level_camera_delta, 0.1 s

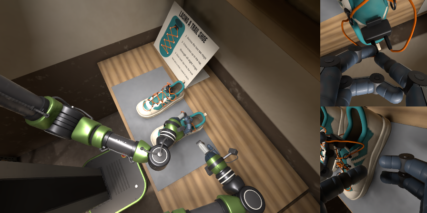R 190 649 112, -11 71 70, 70 56 -45, 15, tips 0 -16 130, 12 15 131, -12 15 130. L 136 628 207, 70 57 43, -22 -40 89, 0, tips 0 9 146, 12 -5 144, -12 22 98. Base. Camera 800, 0 91 41, 100 0 0

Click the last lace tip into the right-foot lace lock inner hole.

R500500500500500500501t500500499i500500500m500500500 L500497501500500500500t500494497i500501499m500500500 B500500500
